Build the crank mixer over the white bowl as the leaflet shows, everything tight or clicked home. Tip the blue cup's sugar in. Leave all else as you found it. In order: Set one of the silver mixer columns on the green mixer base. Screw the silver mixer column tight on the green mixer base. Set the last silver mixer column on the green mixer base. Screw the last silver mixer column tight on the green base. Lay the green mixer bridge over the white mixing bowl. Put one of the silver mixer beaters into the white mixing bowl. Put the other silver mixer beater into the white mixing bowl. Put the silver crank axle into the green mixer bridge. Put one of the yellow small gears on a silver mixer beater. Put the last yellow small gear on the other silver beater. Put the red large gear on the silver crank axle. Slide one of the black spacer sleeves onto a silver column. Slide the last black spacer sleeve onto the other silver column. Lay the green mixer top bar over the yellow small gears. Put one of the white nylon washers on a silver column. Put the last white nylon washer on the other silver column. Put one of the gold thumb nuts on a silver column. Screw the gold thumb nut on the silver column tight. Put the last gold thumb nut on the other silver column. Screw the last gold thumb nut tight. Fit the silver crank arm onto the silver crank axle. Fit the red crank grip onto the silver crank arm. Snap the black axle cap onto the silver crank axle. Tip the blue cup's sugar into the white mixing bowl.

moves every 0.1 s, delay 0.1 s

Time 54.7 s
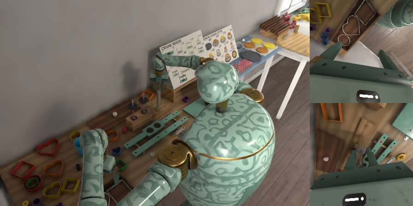C540 R507736559500600500599500489016e571671527 L451709382500600500596500471110e468669314

hold
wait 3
R500500499
hold
hold
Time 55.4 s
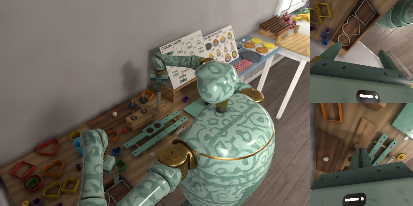C540 R507736559500600500599500489008e571671527 L451709382500600500596500471110e468669314

hold
R500491499
R502482499500499500500
R510476498500494500500
R521476495500487500500
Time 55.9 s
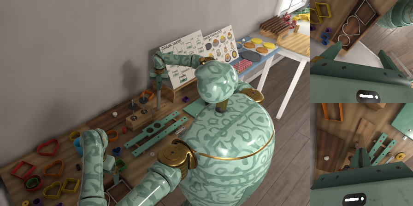C540 R507733559500600500599500489008e571669527 L451709382500600500596500471110e468669314

R535482493499478500500
R546490492499471500500
R550496491499468500500
R551499490499467499500
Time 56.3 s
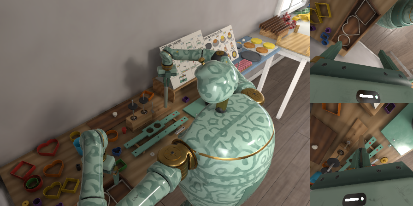C540 R520725557500600501598500521008e589662533 L451709382500600500596500471110e468669314

R551500489499467499500
R551500490499467500500
R551499490499467500500
R551499490499467500500
